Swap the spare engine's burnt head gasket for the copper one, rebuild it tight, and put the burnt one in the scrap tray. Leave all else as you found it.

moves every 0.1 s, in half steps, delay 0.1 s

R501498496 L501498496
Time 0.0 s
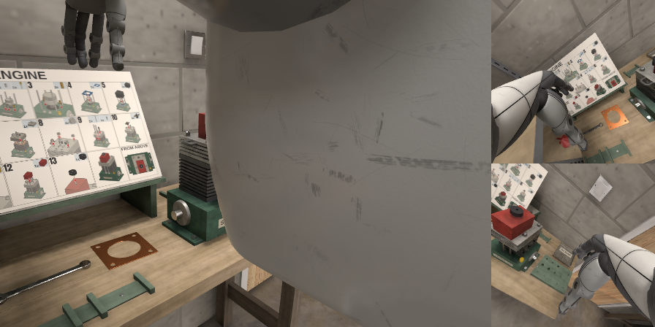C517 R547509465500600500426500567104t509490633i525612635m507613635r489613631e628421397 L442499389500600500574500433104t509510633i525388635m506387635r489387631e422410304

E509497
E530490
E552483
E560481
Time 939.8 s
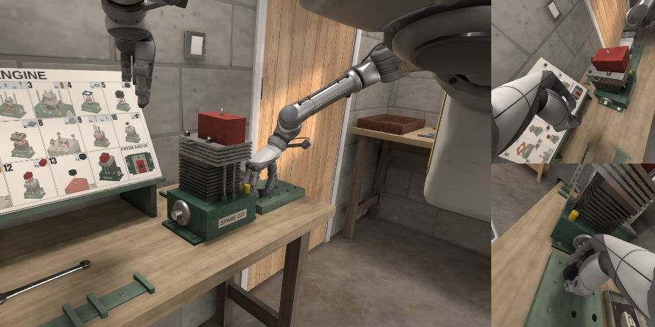C517 R519591480500600500417500444029t515527634i526571635m507573635r489544569e607487486 L455515400500600500519500402011t515469634i517430636m507453580r489456571e447462287

Rt501510498i499493498r500500497
Rt501510498r500500497
Rt501511498r500501497
R501486499t501511498r500501497
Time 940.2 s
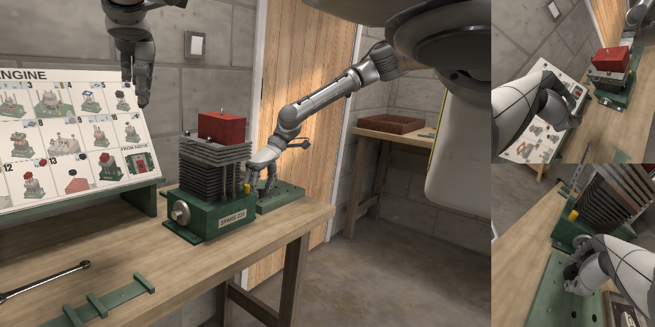C517 R519591480500600500417500444028t515527634i526571635m507572635r489544565e607486486 L455515400500600500519500402011t515469634i517430636m507453580r489456571e447461287

R501462499t501511498r500501497
R501440499t501511498m500496499r500501498
R501428499t501511498
R503424497t501511498r500502499
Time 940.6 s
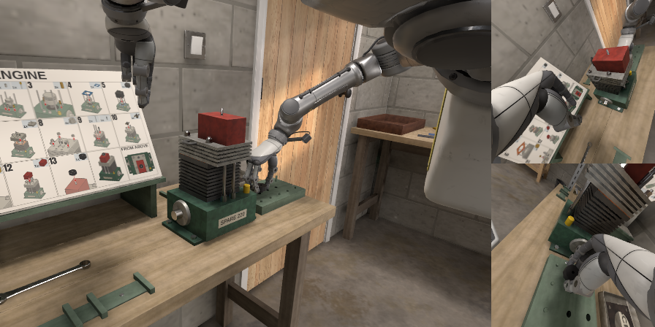C517 R519585480500600500417500444028t515527634i526571635m507572635r489545561e608482487 L455515400500600500519500402011t515469634i517430636m507453580r489456571e447461287

R502424496t501512497e510454499
R499424496t501513497i499493498m500495498e506454497
R497424494t501514496i499492498m500494498e507456496
R497424491499498499500t501514497
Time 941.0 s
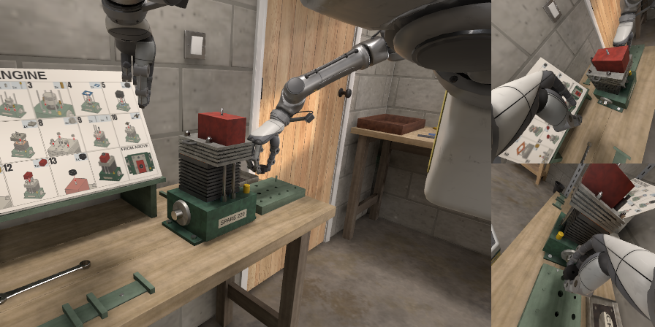C517 R519569480499600500417499445028t515527634i526571635m507572635r489547560e612471487 L455515400500600500519500402011t515469634i517430636m507453580r489456571e447462287

R496424490499496499500t501514497
R493420484500488500500t501514497
R491414481500476500500t501514497e493476496
R488404476500466500500t501514497e482478495
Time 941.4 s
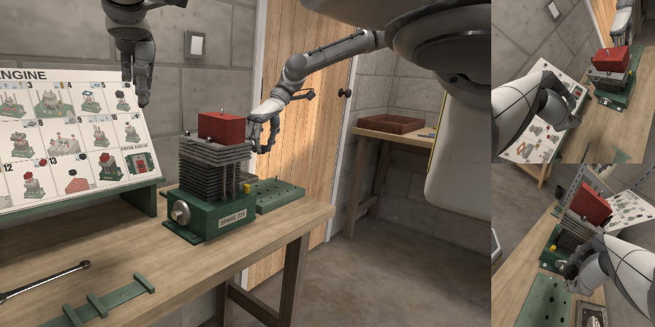C517 R518553478499600500419500441028t515527634i526571635m507572635r489547560e615463486 L455515400500600500519500402011t515469634i517430636m507453580r489456571e447462287

R484398471499462499500t501514497e472478494
R481396466499462499500t501514497e465478492
R480396464499462499500t501514497e459474489
R478404463500462500500t501514497
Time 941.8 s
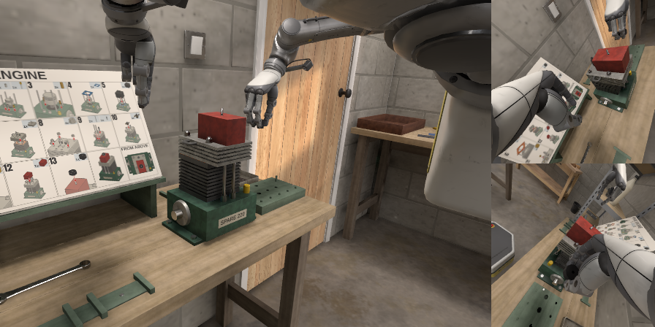C517 R514532472499600500437500423028t515527634i526571635m507572635r489547560e612457484 L455515400500600500520500402011t515469634i517430636m507453580r489456571e447462287

R473422460500462500500t501514497
R469442458499468499500t501514497
R463458452499476499500t501514497
R458472449499482499500t501514497e434492483
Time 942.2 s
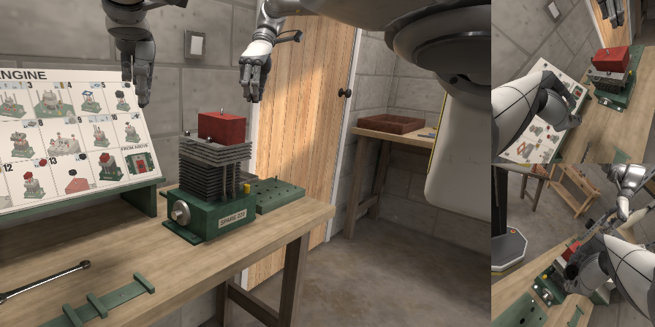C517 R509515464499600500459500409028t515527634i526571635m507572635r489547560e602453482 L455515400500600500520500402011t515469634i517430636m507453580r489456571e447462287

R453486445500484500500t501514497e428494480
R452496444500484500500t501514497
R452502444500484500500t501514497
R455504449500484500500t501514497
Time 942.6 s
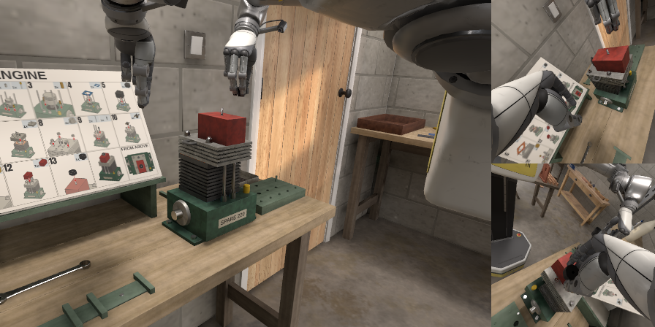C517 R499512453500600500471500404028t515527634i526571635m507572635r489547560e589452478 L455515400500600500520500402011t515469634i517430636m507453580r489456571e447462287

R462506457501486501500t501514497e440510477
R473512468501490501500t501514497e454508480
R488520481t501514497
R497520491t501514497
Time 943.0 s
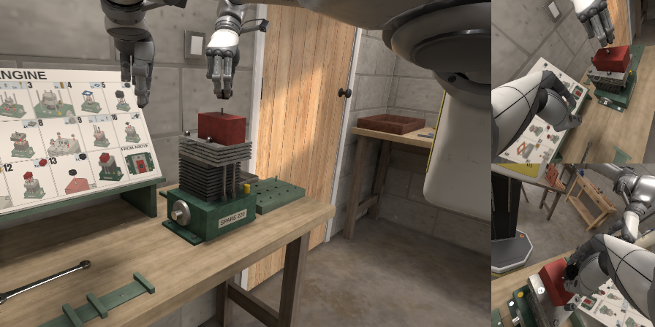C517 R490514444500600500481500402028t515527634i526571635m507572635r489547560e578454474 L455515400500600500519500402011t515469634i517430636m507453580r489456571e447461287

Rt501514497
Rt501514497
Rt501514497
Rt501514497
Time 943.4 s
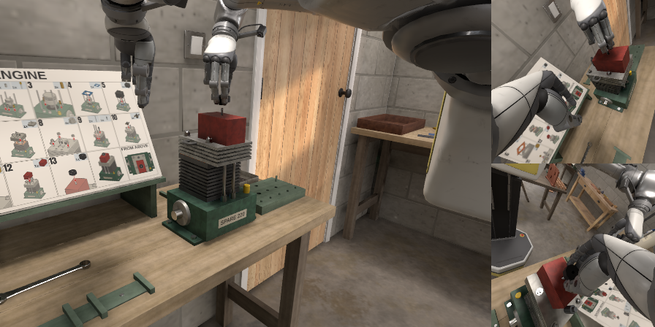C517 R489517443500600500481500402028t515527634i526571635m507572635r489547560e576455474 L455515400500600500519500402011t515469634i517430636m507453580r489456571e447462286

Rt501514497
Rt501514497
Rt501514497
Rt501514497
Rt501514497
Rt501514497
R506500500t501514497
Rt501514497m499495499
Rt501514497
Rt501514497
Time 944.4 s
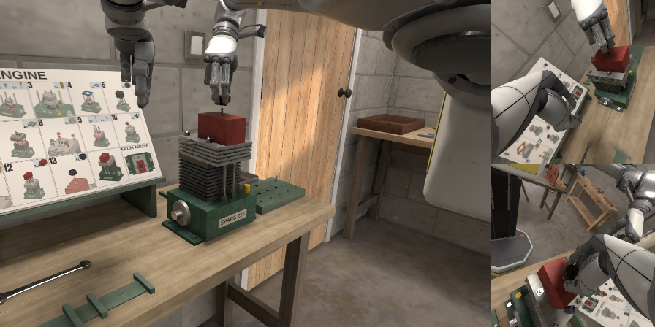C517 R489517443500600500481500402028t515527634i526571635m507572635r489547560e577455474 L455515400500600500519500402011t515469634i517430636m507453580r489456571e447462286

Rt501514497
Rt501514497
Rt501514497e496532507
Rt501514497e500562514
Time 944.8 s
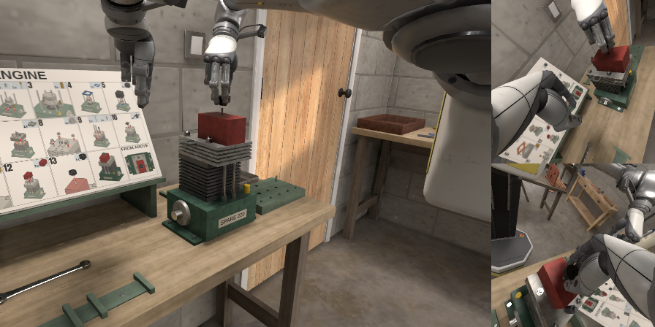C517 R489517443500600500481500402028t515527634i526571635m506572635r489547560e577455474 L455515400500600500519500402011t515469634i517430636m507453580r489456571e447462286

Rt501514497e497576514
Rt501514497e495578510
Rt501514497e487578504
Rt501514497e486576500
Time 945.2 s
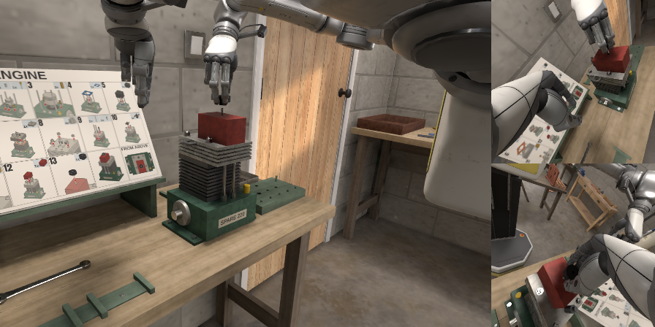C517 R489517443500600500481500402028t515527634i526571635m506573635r489547560e577469477 L455515400500600500520500402011t515469634i517430636m507453580r489456571e447461286

Rt501514497e485576495 Le498500504
Rt501514497
Rt501514497m500494498e493524496
Rt501514497
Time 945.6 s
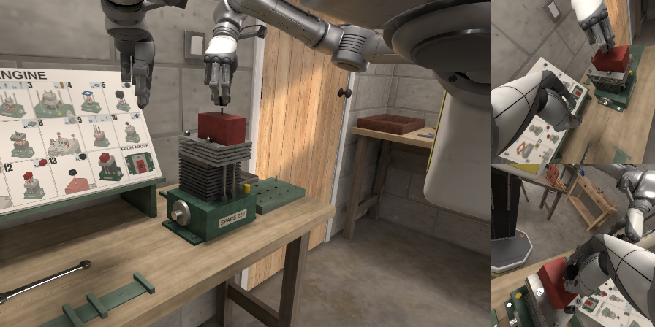C517 R489517443500600500481500402028t515527634i526571635m506573635r489547560e576483477 L455515400501600500519500402011t515469634i517430636m507453580r489456571e447461286

Rt501514497
Rt501514496
Rt501514496
Rt501514497
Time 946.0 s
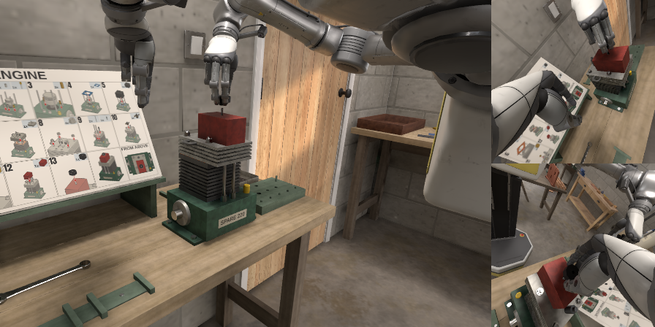C517 R489517443500600500481500402028t515527634i526571635m506572635r489547560e576483477 L455515400500600500519500402011t515469634i517430636m507453580r489456571e447461286

Rt500513497
Rt500513497
Rt500514497
Rt500514497
R503504500t500514497
R501510499t500514497
R501510499t500514497
